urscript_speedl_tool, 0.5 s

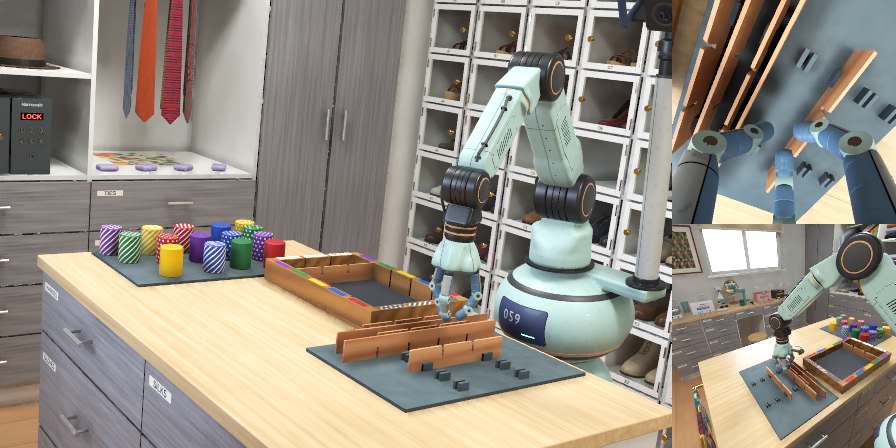R 273 502 1669, 0 100 1, 57 1 -82, 22, tips 0 -19 147, 16 9 146, -16 10 146. Base. Camera 601, 2 20 98, 100 -10 0

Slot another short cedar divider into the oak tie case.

speedl(in_tool([-0.013, 0.085, 0.056, 0.00, 0.00, 0.00]), a=5)
rq_move(216)
set_thumb([0.000, 0.000, 0.000])
set_index([0.000, 0.000, 0.000])
set_middle([0.000, 0.000, 0.000])
set_base([0.000, 0.000, 0.000])
